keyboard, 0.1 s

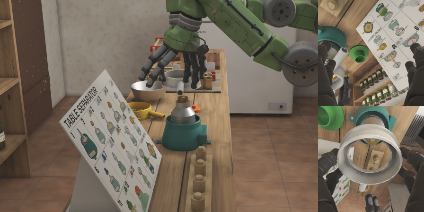R 56 374 1403, 2 99 -17, 99 0 15, 95, tips 18 -58 148, 18 53 147, -18 54 147, -18 -58 147. L 16 345 1247, -33 94 9, -78 -22 -58, 126, tips 18 74 147, 18 -74 146, -18 -74 146, -18 74 146. Base. Camera 594, -1 32 95, 100 3 0

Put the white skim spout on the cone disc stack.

R> d1 f8 w4 x15
